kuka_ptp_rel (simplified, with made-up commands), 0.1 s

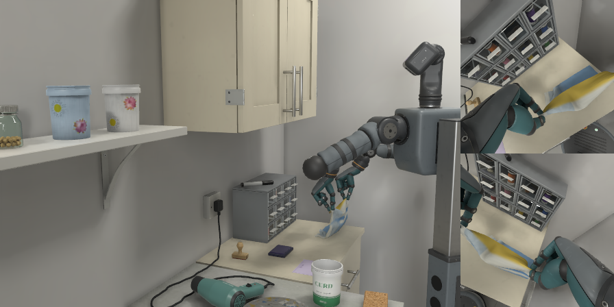R joints 61 15 -79 88 56 -59 33, 423 101 132, -22 8 -97, 72 69 -10, 0, tips 15 34 124, 19 47 124, 6 45 62, -10 43 56, -22 42 51. L joints -2 66 -18 136 44 -91 92, 297 248 130, -23 -30 -93, -69 -63 37, 0, tips 16 -35 124, 17 -50 125, 6 -45 63, -10 -43 56, -22 -42 51. Torso joints 816. Camera -1285 1165 621, 94 -30 -15, -31 -95 -1

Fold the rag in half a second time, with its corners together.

R: PTP_REL {A1 -1.47, A2 1.38, A3 -0.56, A4 1.38, A5 -1.22, A6 0.61, A7 0.49}
R: GRIP(0.2)
L: PTP_REL {A1 -1.89, A2 -0.89, A3 -1.27, A4 0.08, A5 -2.31, A6 1.37, A7 0.70}
L: GRIP(0.1)
